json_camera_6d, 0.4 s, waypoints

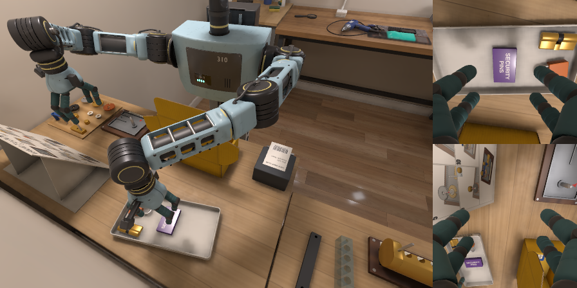R -419 -109 640, 3 67 74, 34 -70 62, 80, tips 19 -48 131, 19 48 131, -19 48 131, -19 -48 131. L -158 178 548, 3 66 75, -97 -17 19, 64, tips 19 40 131, 19 -40 131, -19 -40 131, -19 40 131. Base. Camera 647, -3 -67 -74
{"right": {"position": [-0.419, -0.109, 0.640], "rotation": [-0.938, -0.239, 0.249, 0.345, -0.703, 0.623], "gripper": 0.080, "thumb": [0.019, -0.048, 0.131], "index": [0.019, 0.048, 0.131], "middle": [-0.019, 0.048, 0.131], "ring": [-0.019, -0.048, 0.131]}, "left": {"position": [-0.158, 0.178, 0.548], "rotation": [-0.253, 0.730, -0.635, -0.967, -0.169, 0.191], "gripper": 0.064, "thumb": [0.019, 0.040, 0.131], "index": [0.019, -0.040, 0.131], "middle": [-0.019, -0.040, 0.131], "ring": [-0.019, 0.040, 0.131]}, "base": [0.000, 0.000, 0.000]}

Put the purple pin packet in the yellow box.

{"right": {"position": [-0.419, -0.109, 0.640], "rotation": [-0.938, -0.239, 0.249, 0.344, -0.703, 0.622], "gripper": 0.079, "thumb": [0.019, -0.048, 0.131], "index": [0.019, 0.048, 0.131], "middle": [-0.019, 0.048, 0.131], "ring": [-0.019, -0.048, 0.131]}, "left": {"position": [-0.150, 0.230, 0.634], "rotation": [-0.258, 0.722, -0.642, -0.966, -0.175, 0.191], "gripper": 0.064, "thumb": [0.019, 0.040, 0.131], "index": [0.019, -0.040, 0.131], "middle": [-0.019, -0.040, 0.131], "ring": [-0.019, 0.040, 0.131]}, "base": [0.000, 0.000, 0.000]}
